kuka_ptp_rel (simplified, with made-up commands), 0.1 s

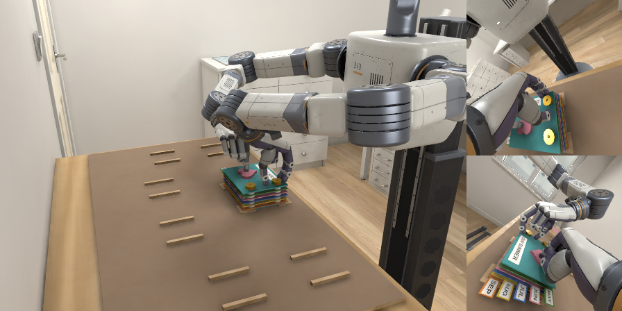R joints 76 52 -91 108 140 -34 -72, 460 -34 76, 0 51 -86, 0 86 51, 0, tips 21 44 81, 17 50 125, 6 43 75, -10 40 66, -22 39 60. L joints 95 26 -102 94 132 -84 -100, 412 50 74, -2 -2 -100, 95 31 -3, 33, tips 9 -21 124, 24 -69 125, 6 -69 125, -10 -40 64, -21 -39 59. Torso joints 649. Base. Camera 815 876 518, -31 -87 -39, -94 34 -2

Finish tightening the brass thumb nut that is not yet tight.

R: PTP_REL {A1 -1.73, A2 -0.40, A3 -0.01, A4 -0.71, A5 -0.10, A6 0.40, A7 -1.65}
L: PTP_REL {A1 -1.00, A2 1.71, A3 -0.69, A4 1.67, A5 -1.43, A6 4.01, A7 3.43}
L: GRIP(32.2)
L: SET_thumb({thumb_x 1.2, thumb_y 0.0, thumb_z 0.2})
L: SET_ring({ring_x 0.0, ring_y 0.1, ring_z 1.8})
SET_torso({t1 13.5})
